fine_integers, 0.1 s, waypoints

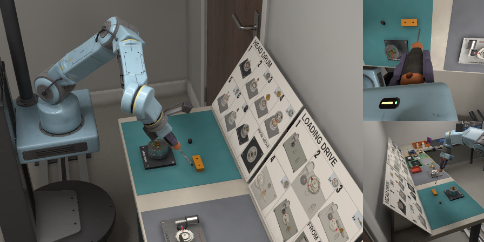R 373 -521 979, 48 9 -87, 19 -98 0, 31. Base. Camera 118 -1781 2006, 17 78 -60, 97 -23 -2
37295,-52119,97894,-29789,-2831,-7858,3097,0,0,0

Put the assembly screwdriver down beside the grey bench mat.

35832,-55608,92939,-28656,236,-13030,15,-1,9,0
